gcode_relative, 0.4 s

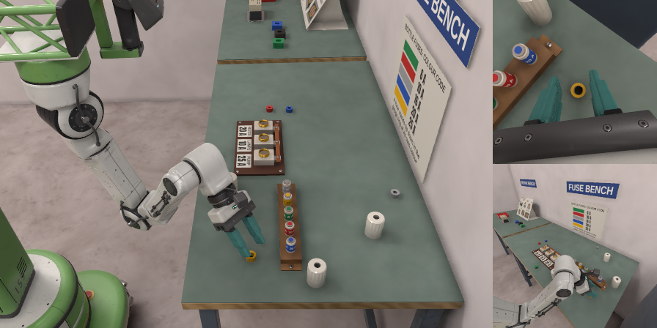R 716 -167 53, 44 -41 -80, -68 -73 0, 40. Base. Camera 722 -827 871, -1 76 -65, 100 -2 -4

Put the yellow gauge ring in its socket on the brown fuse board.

G91 G1 X-0.3 Y-1.4 Z-26.7
